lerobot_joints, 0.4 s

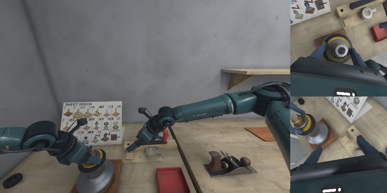R joints 118 47 -124 117 -94 32 23, 488 -98 188, 42 50 -76, 76 -65 0, 110. L joints 117 43 -121 116 -88 43 23, 468 93 175, 32 -38 -87, -76 -65 1, 76. Torso joints 432. Base. Head -18 19. Camera 118 -28 542, 90 -28 -33, -30 -95 0
{"right_j1.pos": 118.4, "right_j2.pos": 47.0, "right_j3.pos": -124.4, "right_j4.pos": 117.3, "right_j5.pos": -94.0, "right_j6.pos": 31.6, "right_j7.pos": 23.4, "right_grip.pos": 100, "left_j1.pos": 117.4, "left_j2.pos": 42.6, "left_j3.pos": -121.0, "left_j4.pos": 116.3, "left_j5.pos": -88.0, "left_j6.pos": 42.9, "left_j7.pos": 23.1, "left_grip.pos": 69, "t1.pos": 431.7, "forward.pos": 0.0, "left.pos": 0.0, "turn_left.pos": 0.0, "pan.pos": -17.5, "tilt.pos": 19.5}

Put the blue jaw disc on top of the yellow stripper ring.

{"right_j1.pos": 118.4, "right_j2.pos": 47.0, "right_j3.pos": -124.4, "right_j4.pos": 117.3, "right_j5.pos": -93.9, "right_j6.pos": 31.6, "right_j7.pos": 23.4, "right_grip.pos": 100, "left_j1.pos": 117.4, "left_j2.pos": 42.3, "left_j3.pos": -121.2, "left_j4.pos": 116.4, "left_j5.pos": -88.6, "left_j6.pos": 43.0, "left_j7.pos": 23.7, "left_grip.pos": 80, "t1.pos": 431.6, "forward.pos": 0.0, "left.pos": 0.0, "turn_left.pos": 0.0, "pan.pos": -17.5, "tilt.pos": 19.5}
